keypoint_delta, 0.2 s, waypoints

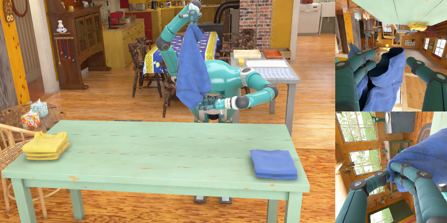R 117 236 1896, -14 37 -92, 5 93 36, 0, tips 0 -5 142, 12 7 144, -12 6 144. L 148 662 1825, -94 14 32, -32 0 -95, 59, tips 0 39 145, 12 -37 147, -12 -37 147. Base. Camera 1661, -2 35 94, 100 4 0

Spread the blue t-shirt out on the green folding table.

R501501501500495497500504501t500514493i500488495m500487494 L493500503499500495502500504t500501500i500500500m500500500 B500500500
